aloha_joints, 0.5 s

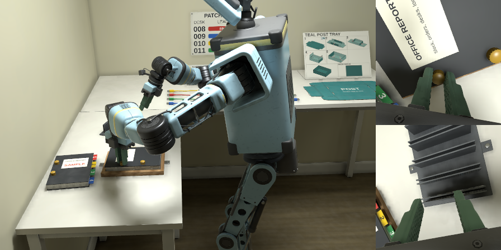R joints 58 19 -53 107 -144 97 66, 486 -53 986, 41 17 -90, -5 -98 -21, 45. L joints 70 52 -74 100 -108 85 -63, 444 294 904, 0 -1 -100, -95 32 0, 18. Torso joints 508. Base. Camera -191 1502 1692, 26 -86 -43, -96 -28 -2
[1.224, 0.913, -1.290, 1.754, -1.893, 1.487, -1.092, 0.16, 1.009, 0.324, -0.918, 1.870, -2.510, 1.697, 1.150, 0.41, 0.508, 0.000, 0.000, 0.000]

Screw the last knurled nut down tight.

[1.254, 0.921, -1.330, 1.756, -1.884, 1.471, -1.620, 0.00, 1.009, 0.324, -0.918, 1.871, -2.510, 1.698, 1.151, 0.41, 0.508, 0.000, 0.000, 0.000]
